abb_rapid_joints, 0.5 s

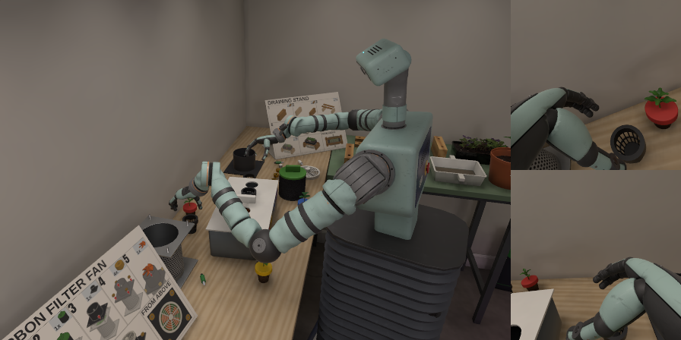R joints 53 58 -48 105 68 -41 89, 565 -104 171, 4 76 -65, 100 -5 0, 67, tips 13 0 104, 18 79 105, 3 79 105. L joints 41 33 -11 93 51 -99 88, 619 268 119, 15 -27 -95, -87 -50 0, 72, tips 12 3 104, 20 -81 105, 6 -81 105. Torso joints 247. Base. Camera -124 1075 829, 45 -76 -47, -87 -50 -1
T_ROB_R: MoveAbsJ [53.0,57.8,-47.9,104.7,68.3,-40.6,89.5], vmax, fine, tool0;
T_ROB_R: g_MoveTo 66.8;
T_ROB_R: Set_thumb [12.9,-0.3,104.4];
T_ROB_R: Set_index [17.8,79.0,105.4];
T_ROB_R: Set_middle [3.3,79.2,105.1];
T_ROB_L: MoveAbsJ [41.5,33.0,-11.0,92.6,51.4,-98.9,87.6], vmax, fine, tool0;
T_ROB_L: g_MoveTo 72.0;
T_ROB_L: Set_thumb [12.4,3.3,104.4];
T_ROB_L: Set_index [20.2,-81.2,105.0];
T_ROB_L: Set_middle [5.5,-81.4,105.2];
Set_torso [246.6];
Set_base [0.0,0.0,0.0];

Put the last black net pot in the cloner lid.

T_ROB_R: MoveAbsJ [49.4,59.4,-51.2,91.5,80.4,-27.6,66.2], vmax, fine, tool0;
T_ROB_R: g_MoveTo 67.1;
T_ROB_R: Set_thumb [13.0,-0.8,104.4];
T_ROB_R: Set_middle [3.3,79.0,105.1];
T_ROB_L: MoveAbsJ [41.5,33.0,-11.0,92.6,51.3,-98.8,87.7], vmax, fine, tool0;
T_ROB_L: Set_thumb [12.2,3.2,104.5];
T_ROB_L: Set_index [20.2,-81.4,104.9];
T_ROB_L: Set_middle [5.5,-81.6,105.2];
Set_base [0.0,0.1,0.0];
